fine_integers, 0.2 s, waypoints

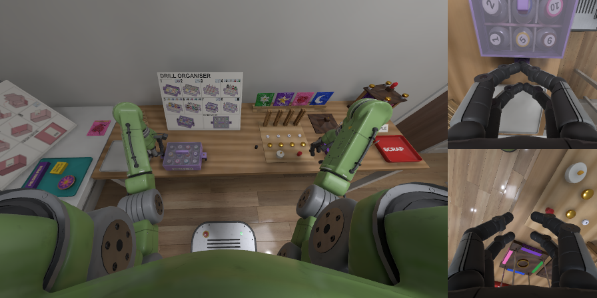R 407 -425 119, 0 0 -100, 88 48 0, 26, tips 18 -21 146, 18 21 147, -18 21 147, -18 -21 147. L 464 309 74, 1 0 -100, -100 1 -1, 0, tips 19 3 146, 18 -9 147, -18 -4 147, -18 8 146. Base. Camera 98 -3 685, 53 -1 -85, -2 -100 0
40671,-42473,11867,-15968,-27049,-35,2598,1842,-2099,14634,1842,2099,14675,-1842,2099,14675,-1842,-2097,14677,46392,30950,7384,-22087,22222,-189,0,1856,340,14619,1842,-925,14674,-1842,-392,14668,-1842,775,14616,0,0,0

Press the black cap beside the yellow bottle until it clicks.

40760,-42415,11882,-15967,-27045,-2,2614,1842,-2140,14713,1842,2150,14683,-1842,2150,14683,-1842,-2147,14685,46208,30978,5890,-22141,22228,35,25,1858,-343,14368,1842,108,14297,-1842,525,14267,-1842,-42,14246,9,11,-1
